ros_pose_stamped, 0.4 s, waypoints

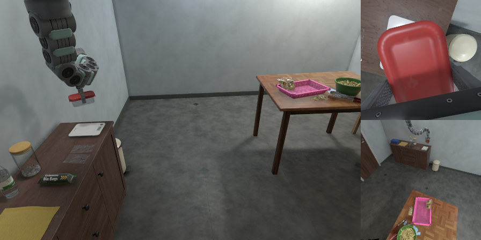R 313 -467 1030, 1 -1 -100, 50 -87 1, 97. Base. Camera -409 984 1659, 3 -87 -50, -100 0 -5
pose: {position: {x: 0.3127, y: -0.4675, z: 1.0298}, orientation: {x: 0.966, y: 0.258, z: 0.002, w: 0.003}}
gripper: {position: 0.0971}
base: {forward: 0.0000, left: 0.0000, turn_left: 0.000}

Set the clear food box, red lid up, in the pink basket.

pose: {position: {x: 0.3126, y: -0.4676, z: 1.0302}, orientation: {x: 0.966, y: 0.258, z: 0.002, w: 0.003}}
gripper: {position: 0.0890}
base: {forward: 0.0000, left: 0.0000, turn_left: -0.115}
